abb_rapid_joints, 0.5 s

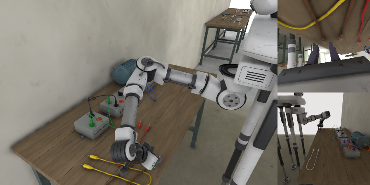R joints -12 103 -110 105 -54 104 37, 430 278 35, -20 -68 -71, 96 -27 -1, 30. Torso joints 592. Base. Camera 229 742 646, 44 -73 -52, -85 -52 0
MoveAbsJ [-12.5,103.5,-109.8,105.3,-53.7,103.6,37.1], vmax, fine, tool0;
g_MoveTo 29.7;
Set_torso [591.9];
Set_base [0.0,0.0,0.0];

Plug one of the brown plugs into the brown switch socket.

MoveAbsJ [-11.3,102.5,-110.9,106.3,-55.1,101.8,37.3], vmax, fine, tool0;
g_MoveTo 20.7;
